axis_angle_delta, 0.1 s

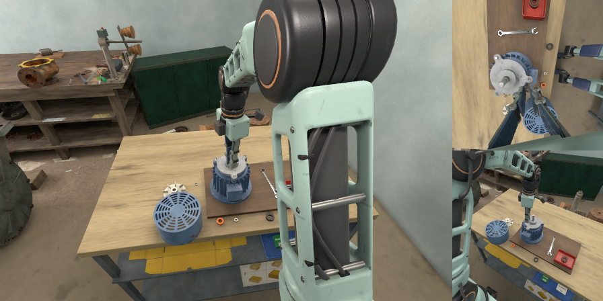R 512 49 227, 0 0 -100, -93 -36 0, 12. Base. Head -7 40. Camera 4 125 709, 76 -9 -65, -11 -99 0

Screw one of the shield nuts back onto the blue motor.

position: -0.4 -0.9 -1.4; rotation: -0.09 0.01 1.00 5.3; gripper: 0.0
base: 0.0 0.0 0.0
head: 0.0 -0.1
